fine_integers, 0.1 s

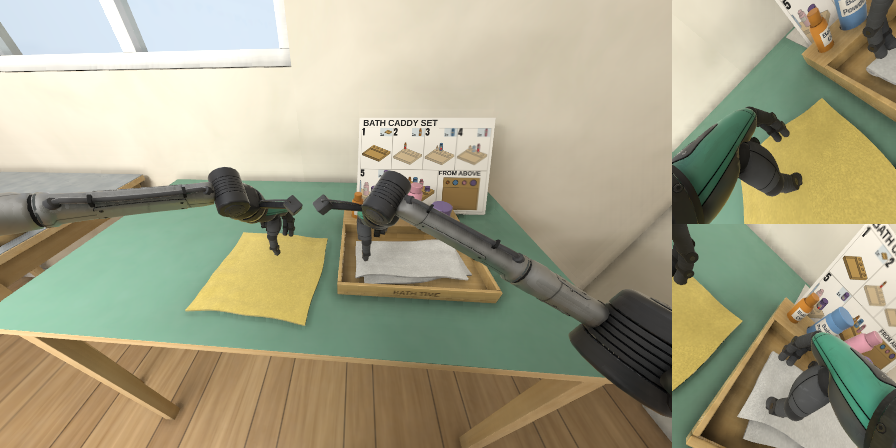R 593 -20 61, 0 0 -100, 100 4 0, 55, tips 15 11 124, 24 82 125, 6 82 125, -10 40 66, -22 39 59. L 597 185 61, 1 0 -100, -99 12 -1, 55, tips 15 -12 125, 24 -82 126, 7 -82 125, -10 -40 66, -22 -39 59. Base. Head 5 25. Camera 187 8 432, 79 8 -60, 9 -100 -2
59344,-2000,6098,21735,22679,43,5530,1490,1149,12433,2379,8172,12542,636,8185,12501,-989,4033,6590,-2168,3903,5923,59690,18503,6098,-20778,23499,-112,5517,1520,-1167,12458,2355,-8161,12571,655,-8207,12540,-982,-3995,6604,-2166,-3896,5932,0,0,0,874,4346

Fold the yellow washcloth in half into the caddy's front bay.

57840,2993,5754,21835,22586,39,5574,1494,1071,12416,2345,8207,12461,636,8204,12504,-996,4074,6513,-2147,3904,5936,58285,23413,5952,-20755,23542,2,5540,1516,-1172,12462,2355,-8154,12511,661,-8240,12566,-985,-3986,6603,-2148,-3898,5938,4,-3,1,871,4347
